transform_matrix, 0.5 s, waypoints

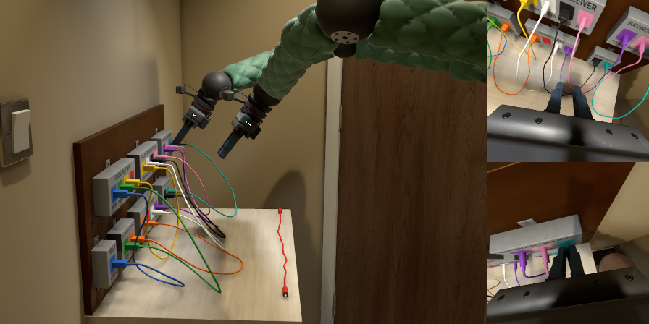R 1024 -343 1035, 59 -1 -81, -2 -100 -1, 9. L 870 -156 1035, 60 8 -80, 13 -99 0, 20. Base. Camera 759 1258 1300, 4 -98 -20, -100 -4 0
right matrix: 0.808 -0.016 0.589 1.024 -0.016 -1.000 -0.005 -0.343 0.589 -0.005 -0.808 1.035; gripper: 0.009
left matrix: 0.791 0.129 0.598 0.870 0.103 -0.992 0.078 -0.156 0.603 0.000 -0.797 1.035; gripper: 0.020
base: 0.000 0.000 0.000

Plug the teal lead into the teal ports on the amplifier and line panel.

right matrix: 0.799 -0.016 0.602 1.022 -0.012 -1.000 -0.011 -0.344 0.602 0.001 -0.799 1.035; gripper: 0.020
left matrix: 0.791 0.129 0.598 0.871 0.103 -0.992 0.078 -0.156 0.603 0.000 -0.797 1.035
base: 0.000 0.000 0.001
